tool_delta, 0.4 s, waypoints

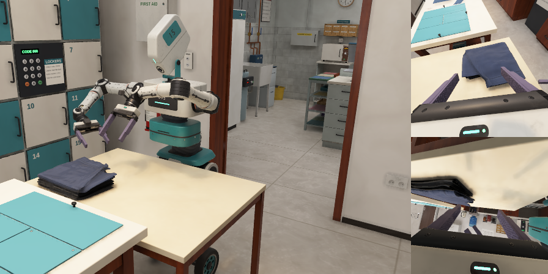R -556 616 1891, 57 41 -71, 78 0 63, 111. L -429 518 1701, -42 69 -58, -81 0 59, 128. Base. Camera 725, 1 29 96, 100 -3 0

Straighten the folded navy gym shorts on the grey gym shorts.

R477496455500510500517 L500500500 B500500500
